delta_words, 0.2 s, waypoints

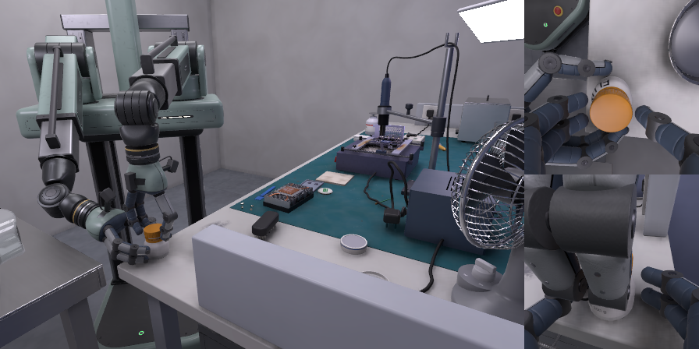R -235 350 594, 91 30 -27, -28 0 -96, 60, tips 0 -40 145, 12 37 146, -12 37 146. L -229 315 591, -2 100 2, 85 3 -52, 46, tips 0 32 145, 12 -31 147, -12 -31 146. Camera 1174, -1 32 95, 100 2 0

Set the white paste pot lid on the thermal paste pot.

R left 2 up 1 tipaway 0 open 1t500500500i500501500m500501500 L up 4 tipaway 0 open 9t500505500i500495500m500495500
